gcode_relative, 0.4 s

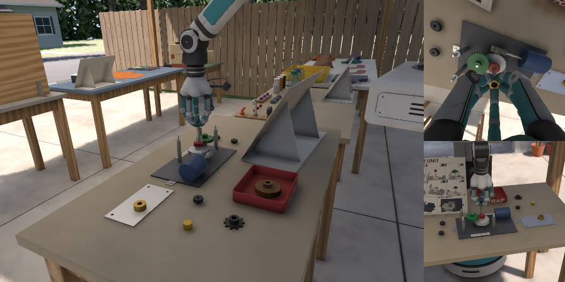R 679 119 144, 0 0 -100, 38 93 0, 15, tips 0 -16 146, 15 -5 146, 9 13 146, -9 12 147, -15 -5 146. Camera 44 775 438, 61 -70 -37, -76 -65 -3

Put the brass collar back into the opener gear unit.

G91 G1 X0.2 Y-0.2 Z-35.4 A0.0 B0.0 C0.0 S0.3
